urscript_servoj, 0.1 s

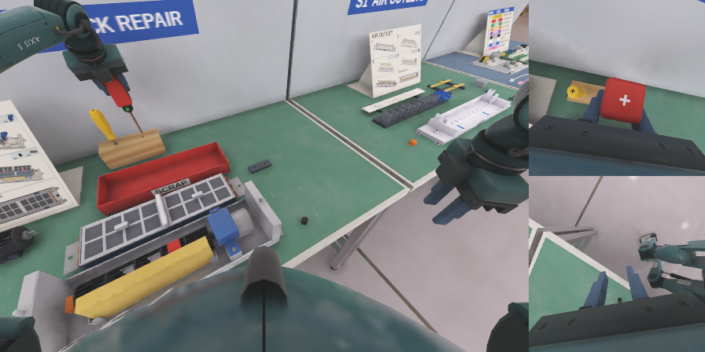R joints 116 83 -106 132 -81 95 -31, 316 -323 182, 0 0 -100, -99 17 0, 34. L joints 103 39 -99 48 -100 70 -140, 692 432 245, 46 22 -86, 49 -87 3, 42. Torso joints 366. Base. Head 0 47. Camera 109 0 493, 68 0 -73, 0 -100 0
servoj([2.0160, 1.4485, -1.8477, 2.2973, -1.4178, 1.6610, -0.5494]) # right
rq_move(177) # right
servoj([1.7893, 0.6837, -1.7328, 0.8382, -1.7413, 1.2253, -2.4357]) # left
rq_move(158) # left
set_torso([0.366])
set_base([0.000, 0.000, 0.0000])
set_head([-0.0015, 0.8213])

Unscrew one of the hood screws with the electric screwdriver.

servoj([2.0146, 1.4515, -1.8488, 2.2996, -1.4203, 1.6593, -0.5502]) # right
servoj([1.8424, 0.7337, -1.7444, 0.9825, -1.7039, 1.2547, -2.3962]) # left
rq_move(180) # left
set_torso([0.367])
set_base([0.000, 0.000, 0.0006])
set_head([0.0005, 0.8204])
